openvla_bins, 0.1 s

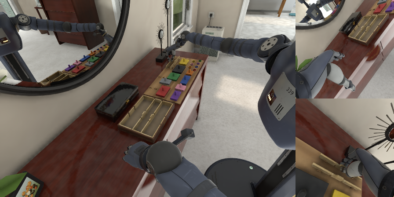R 184 -310 1315, 8 75 65, -87 -26 41, 1, tips 15 39 125, 24 55 126, 6 55 125, -10 40 61, -21 40 55. L -6 216 533, 8 76 65, 64 46 -62, 96, tips 15 12 123, 21 -106 124, 4 -106 125, -13 -107 122, -28 -104 102. Base. Camera 1461, -9 -75 -65

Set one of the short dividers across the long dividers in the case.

128 126 126 128 128 128 0 128 128 128 128 128 128 128 128 128 128 128 127 128 128 127 128 128 128 128 128 128 255 128 128 128 128 128 128 128 128 128 128 128 128 128 128 128 128 128 128
